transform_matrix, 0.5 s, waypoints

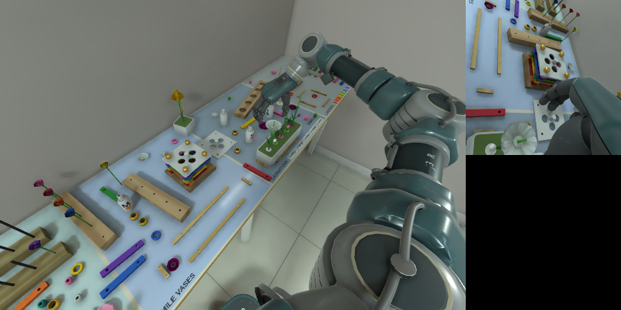R 481 -458 227, 5 -1 -100, 26 97 0, 80, tips 15 -3 125, 24 92 126, 6 92 126, -9 39 64, -22 40 56. Base. Head -34 49. Camera 117 -51 632, 54 -37 -75, -56 -83 0
matrix: -0.965 0.259 0.047 0.481 0.258 0.966 -0.011 -0.458 -0.049 0.001 -0.999 0.227; gripper: 0.080; thumb: 0.015 -0.003 0.125; index: 0.024 0.092 0.126; middle: 0.006 0.092 0.126; ring: -0.009 0.039 0.064; little: -0.022 0.040 0.056
base: 0.000 0.000 0.000
head: -0.600 0.848

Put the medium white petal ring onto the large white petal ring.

matrix: -0.827 0.562 0.009 0.569 0.562 0.827 -0.003 -0.390 -0.009 0.003 -1.000 0.239; gripper: 0.076; thumb: 0.015 0.001 0.125; index: 0.024 0.092 0.125; ring: -0.009 0.041 0.066; little: -0.022 0.040 0.058
